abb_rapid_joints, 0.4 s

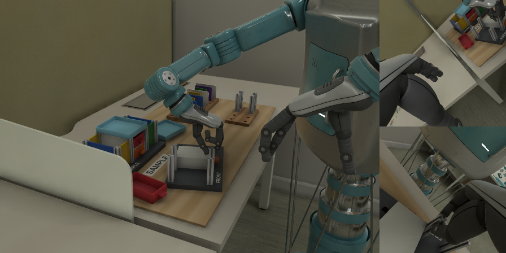R joints 73 4 -81 56 106 -101 -113, 408 -20 840, -12 2 -99, -96 24 13, 0, tips 15 37 123, 16 59 124, 6 46 62. L joints 52 119 -52 139 106 -36 -8, 329 362 1022, 0 0 -100, -87 50 0, 96, tips 15 12 123, 21 -106 124, 4 -106 125. Torso joints 296. Base. Camera 561 808 1278, -11 -91 -40, -99 11 2
T_ROB_R: MoveAbsJ [73.2,4.1,-81.4,55.8,106.1,-100.6,-113.2], vmax, fine, tool0;
T_ROB_R: g_MoveTo 0.0;
T_ROB_R: Set_thumb [15.0,37.1,123.4];
T_ROB_R: Set_index [15.9,58.6,124.2];
T_ROB_R: Set_middle [6.2,45.5,62.5];
T_ROB_L: MoveAbsJ [51.8,118.8,-52.1,138.7,105.7,-35.6,-7.8], vmax, fine, tool0;
T_ROB_L: g_MoveTo 96.0;
T_ROB_L: Set_thumb [15.2,12.0,123.1];
T_ROB_L: Set_index [21.2,-105.7,124.2];
T_ROB_L: Set_middle [4.1,-106.2,125.3];
Set_torso [296.0];
Set_base [0.0,0.0,0.0];

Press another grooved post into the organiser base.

T_ROB_R: MoveAbsJ [73.1,4.2,-81.5,56.0,106.0,-100.4,-113.2], vmax, fine, tool0;
T_ROB_R: g_MoveTo 12.4;
T_ROB_R: Set_thumb [15.0,28.4,123.4];
T_ROB_R: Set_index [14.9,69.2,124.9];
T_ROB_R: Set_middle [6.2,43.5,68.5];
T_ROB_L: MoveAbsJ [51.9,118.9,-52.1,138.8,105.8,-35.6,-7.9], vmax, fine, tool0;
Set_base [0.0,0.1,0.0];
